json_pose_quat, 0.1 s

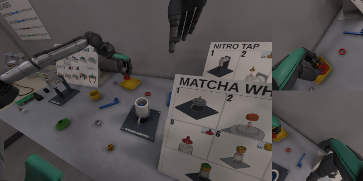R 513 45 1131, 0 0 -100, 100 0 0, 96, tips 15 -12 123, 21 106 124, 4 106 125, -13 107 122, -28 104 102. L 583 274 954, 2 0 -100, -87 49 -1, 0, tips 15 -40 123, 24 -59 125, 5 -47 123, -10 -41 58, -21 -41 52. Base. Head 22 27. Camera 191 34 1205, 69 33 -64, 36 -93 -9
{"right": {"position": [0.513, 0.045, 1.131], "rotation": [0.000, -0.707, -0.707, 0.001], "gripper": 0.096, "thumb": [0.015, -0.012, 0.123], "index": [0.021, 0.106, 0.124], "middle": [0.004, 0.106, 0.125], "ring": [-0.013, 0.107, 0.122], "little": [-0.028, 0.104, 0.102]}, "left": {"position": [0.583, 0.274, 0.954], "rotation": [0.008, -0.505, 0.863, -0.002], "gripper": 0.000, "thumb": [0.015, -0.040, 0.123], "index": [0.024, -0.059, 0.125], "middle": [0.005, -0.047, 0.123], "ring": [-0.010, -0.041, 0.058], "little": [-0.021, -0.041, 0.052]}, "base": [0.000, 0.000, 0.000], "head": [0.383, 0.470]}

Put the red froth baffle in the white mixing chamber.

{"right": {"rotation": [0.000, -0.707, -0.707, 0.000]}, "left": {"position": [0.540, 0.235, 0.968], "rotation": [0.003, -0.443, 0.896, -0.002], "thumb": [0.017, -0.052, 0.119], "index": [0.022, -0.050, 0.121], "middle": [0.005, -0.043, 0.121], "ring": [-0.010, -0.041, 0.057]}}
